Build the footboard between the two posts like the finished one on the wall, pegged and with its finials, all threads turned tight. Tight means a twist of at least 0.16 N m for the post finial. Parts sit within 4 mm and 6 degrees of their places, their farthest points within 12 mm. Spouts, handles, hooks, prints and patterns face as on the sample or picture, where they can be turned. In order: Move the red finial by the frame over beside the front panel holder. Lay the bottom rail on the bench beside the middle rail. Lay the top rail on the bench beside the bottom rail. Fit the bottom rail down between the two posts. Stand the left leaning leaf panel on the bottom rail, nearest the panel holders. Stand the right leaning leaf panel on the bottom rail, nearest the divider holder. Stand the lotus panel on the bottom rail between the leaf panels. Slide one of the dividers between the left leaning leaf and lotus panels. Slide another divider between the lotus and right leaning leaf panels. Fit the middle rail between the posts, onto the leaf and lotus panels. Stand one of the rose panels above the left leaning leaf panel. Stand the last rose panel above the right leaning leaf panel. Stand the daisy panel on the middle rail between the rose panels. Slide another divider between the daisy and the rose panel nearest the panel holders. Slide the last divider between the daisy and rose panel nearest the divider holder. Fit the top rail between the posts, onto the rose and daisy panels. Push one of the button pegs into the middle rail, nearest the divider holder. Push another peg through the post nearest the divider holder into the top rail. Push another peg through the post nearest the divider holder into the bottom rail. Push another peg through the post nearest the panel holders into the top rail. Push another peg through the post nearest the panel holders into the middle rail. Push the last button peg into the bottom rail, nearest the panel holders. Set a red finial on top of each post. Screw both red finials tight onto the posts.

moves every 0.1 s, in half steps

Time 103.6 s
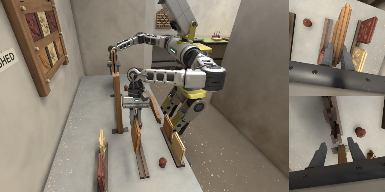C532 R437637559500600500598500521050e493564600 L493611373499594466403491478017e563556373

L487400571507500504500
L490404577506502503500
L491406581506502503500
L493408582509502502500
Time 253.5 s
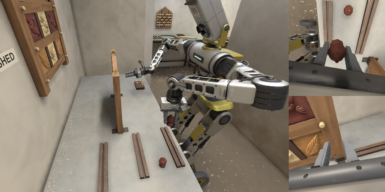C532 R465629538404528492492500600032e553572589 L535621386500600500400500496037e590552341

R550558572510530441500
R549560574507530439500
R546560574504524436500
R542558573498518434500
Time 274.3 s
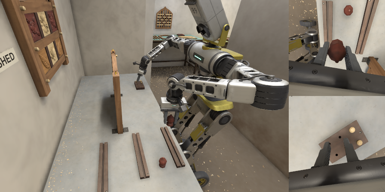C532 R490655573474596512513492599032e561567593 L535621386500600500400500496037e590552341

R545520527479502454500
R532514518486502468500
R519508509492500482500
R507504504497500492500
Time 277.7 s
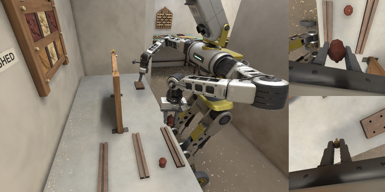C532 R493637530477597500503501600014e549566588 L535621386500600500400500496037e590552341

R490452391501494517500
R490452391501494520500
R487450392500494521500e429486444 Le500502500
R487450392498494523500e429482436
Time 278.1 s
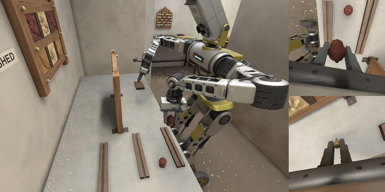C532 R491626507462593499498501600014e534564577 L535621386500600500400500496037e590552341

R487448392497492527500e432484426
R486448390497492530500e435486420
R483446390496492534500e440486414
R482446392495492536500
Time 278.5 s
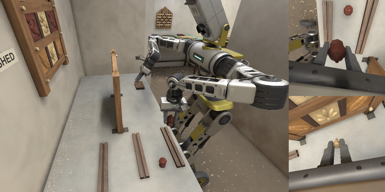C532 R488615483442581494492502600014e520561560 L535621386500600500400500496037e590552341

R480444391495492541500
R479440389494492546500
R477440391491492551500
R479438392490492556500
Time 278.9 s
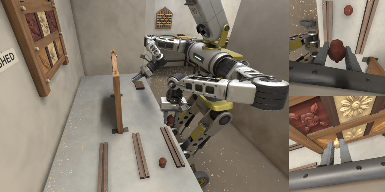C532 R483602460418556487486503599014e511559539 L535621386500600500400500496037e590552341

R479436392492492560500
R480436393492492560500
R482440400492494557500
R486444412494494551500
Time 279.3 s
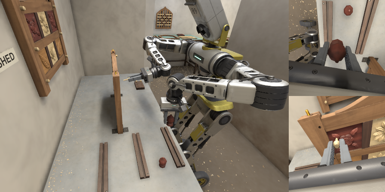C532 R479589437403516480480501598014e510558516 L535621386500600500400500496037e590552341

R491458435495496538500
R494474459496498526500
R496488480
hold
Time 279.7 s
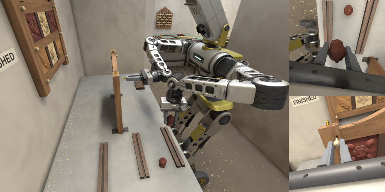C532 R478584429402500479479500598014e511558505 L535621386500600500400500496037e590552341

hold
R499500501501500501500
hold
R500500500500500500500
R499500501
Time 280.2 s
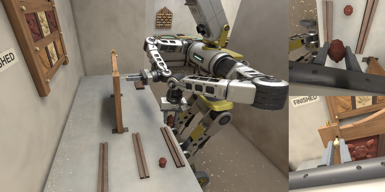C532 R478584430402500479479500598014e511558505 L535621386500600500400500496037e590552341

R492500500e501490499
R484500499e500490503
R483498498
R483500498500500497500
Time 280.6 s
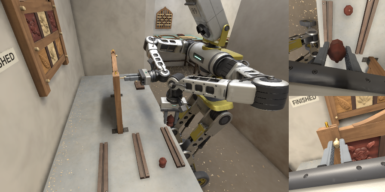C532 R475584429402500479479500598014e511557506 L535621386500600500400500496037e590552341

R483500498
R482500500
hold
R487500499500500500510
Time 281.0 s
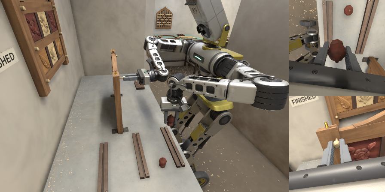C532 R474584429402501478478500598014e511557506 L535621386500600500400500496037e590552341

R492500500
R501502499
R517500502
R527500503
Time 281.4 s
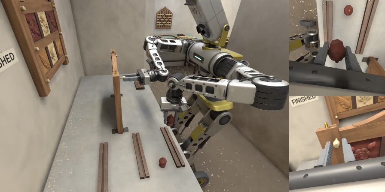C532 R475584429402501478478500598024e511557506 L535621386500600500400500496037e590552341

R529500507
R526500504
R516500503
hold
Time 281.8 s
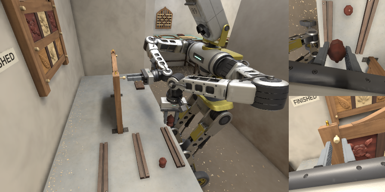C532 R479584430402501478478500598024e511557506 L535621386500600500400500496037e590552341

R500500500
R499500499500500500476
hold
R500500500
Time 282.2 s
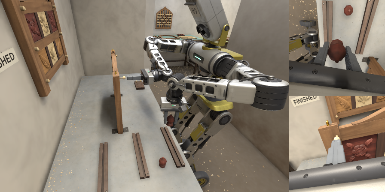C532 R479584430402501478478500598000e511557506 L535621386500600500400500496037e590552341

hold
R499500501
R490500499
R483500498
R480500498
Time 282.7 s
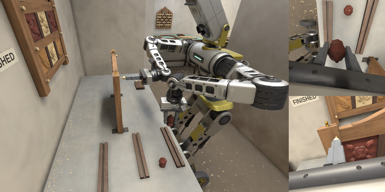C532 R477584430402501478478500598000e511557506 L535621386500600500400500496037e590552341

R483500498
R476500497
R470500497
R470500497
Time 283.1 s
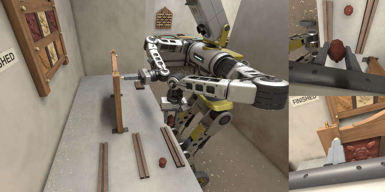C532 R475584429403501478478500597000e511557507 L535621386500600500400500496037e590552341

R470500497
R470500497
R470500497
hold
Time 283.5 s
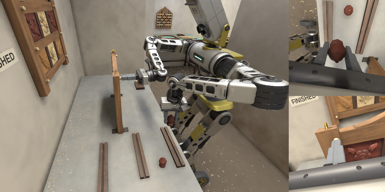C532 R472584429403501478478500597000e511557507 L535621386500600500400500496037e590552341

hold
hold
R502500504
R522500506499502501532
R540500506
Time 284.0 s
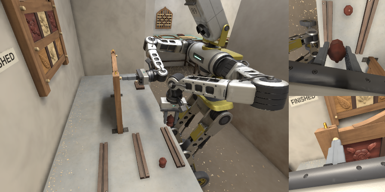C532 R474584429402501478478500598004e511557507 L534621386500600500400500496037e590552341

R544500510501500499500
R527510524498502490500
R508522542495502482500
R499538569491504468500e489506571
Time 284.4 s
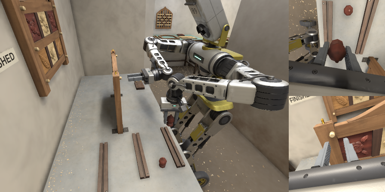C532 R480586435402507479479503598032e510558510 L535621386500600500400500496037e590552341

R500550592489508455500e492510592
R500560608487512448500e499518612
R500564613487514445500e509518618
R503562616489516447500
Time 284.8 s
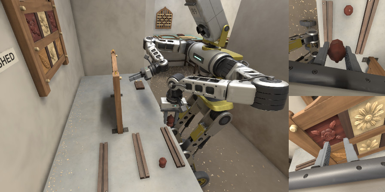C532 R480598456410540484491518598032e510561533 L535621386500600500400500496037e590553341

R505558617490518448500
R505560617492520449500
R505560617493520454500
R505558617495518458500
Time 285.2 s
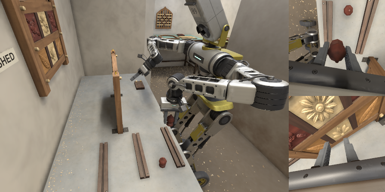C532 R481611482428569492512524596032e519564558 L535621386500600500400500496037e590552341

R506556616495518461500
R506556616498518463500
R503554616498516466500
R503554616498514469500e564496560
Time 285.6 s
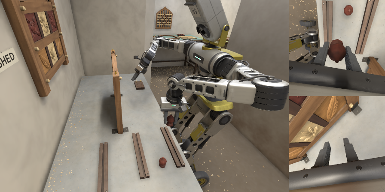C532 R482623507449586497530521593032e533566576 L535621386500600500400500496037e590552341

R503554616499512472500e564498552
R504552614499510475500
R504552614500510476500
R502550615499508477500
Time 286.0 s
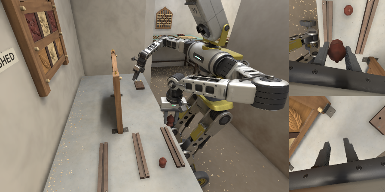C532 R483634531467595500541515590032e546567586 L535621386500600500400500496037e590552341

R502552615499508477500
R504552614499508480500
R503550613499506480500
R503550613499506480500
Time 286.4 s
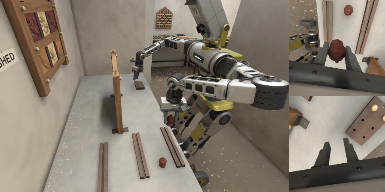C532 R483645556483598500548509587032e552568589 L535621386500600500400500496037e590552341

R501550612500506482500
R502548605500506482500
R503542595501504484500
R502530572501504487500
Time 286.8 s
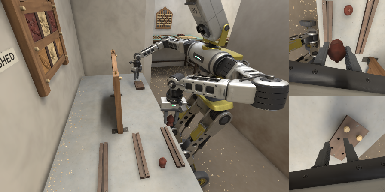C532 R484656578496600499553503585032e551570588 L535621386500600500400500496037e590552341

R501520547502502491500e484502491
R498510523501502496500
hold
hold
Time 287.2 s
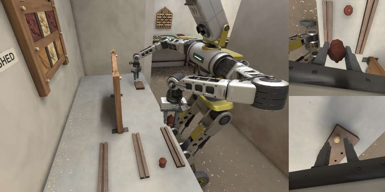C532 R484658585500600500554500584032e548571587 L535621386500600500400500496037e590552341

hold
R503514500
R503530500
R501536499
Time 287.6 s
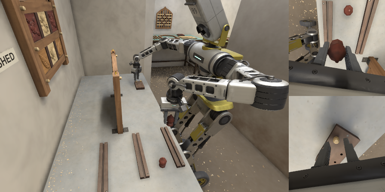C532 R484661585500600500554500584032e547571586 L535621386500600500400500496037e590552341

R500532497
R500518500
hold
hold
R500500500500500500468
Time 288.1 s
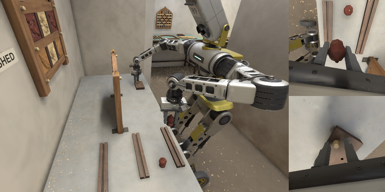C532 R484666585500600500554500584032e546573585 L535621386500600500400500496037e590552341

hold
hold
hold
hold
hold
